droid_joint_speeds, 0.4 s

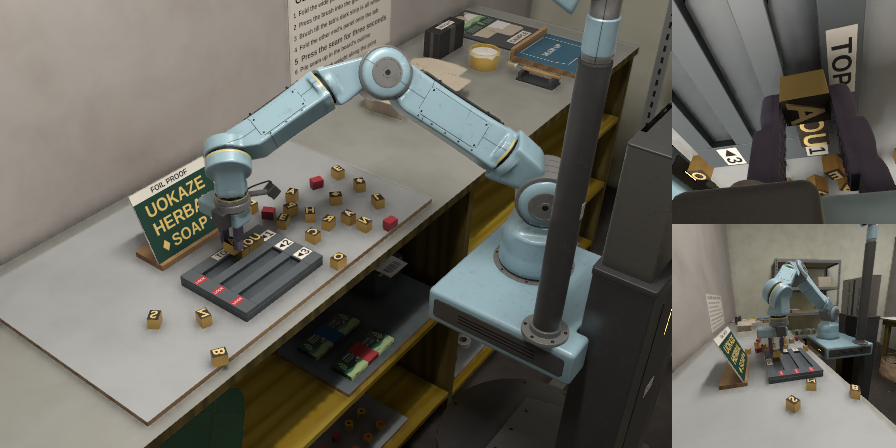R joints -27 51 36 74 -52 77 -46, 490 439 80, -1 -1 -100, 100 0 -1, 26. Torso joints 439. Camera -496 1366 1064, 51 -64 -57, -78 -62 0

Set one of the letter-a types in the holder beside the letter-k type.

[0.01, 0.03, -0.01, 0.08, 0.00, -0.16, 0.09, 1.00, 0.000]
